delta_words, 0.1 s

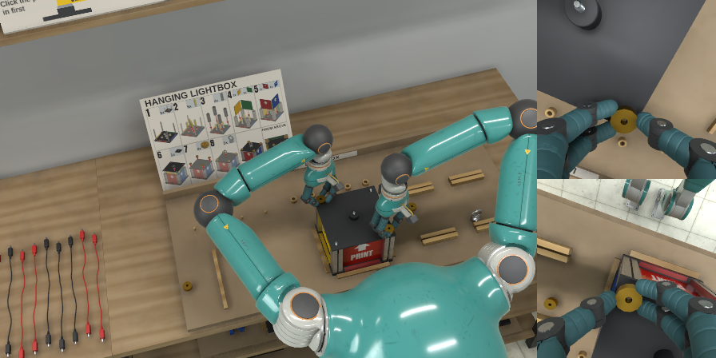R 201 1387 956, 0 100 1, -82 1 -58, 17, tips 0 -17 145, 12 16 146, -12 17 147. L 30 1388 1057, 1 100 0, -81 0 -59, 16, tips 0 17 145, 12 -16 147, -12 -16 146. Base. Camera 1549, -6 77 63, 100 8 0

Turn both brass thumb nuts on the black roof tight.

R up 1 away 1 ccw 7t500499500i500501500m500501500 L up 1 ccw 6t500501500i500499500m500499500 B500500500
